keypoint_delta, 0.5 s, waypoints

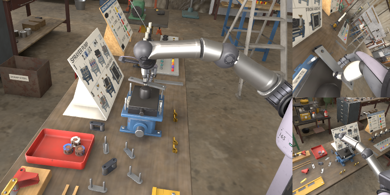R 47 507 952, 3 100 2, 37 -2 93, 19, tips 12 23 104, 19 54 105, 5 54 105, -8 36 46. Base. Camera 677, 4 52 85, 100 -8 0

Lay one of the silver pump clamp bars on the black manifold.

R500499499513500515490501490t501516495i499492498m500493497r500500500 B500500500
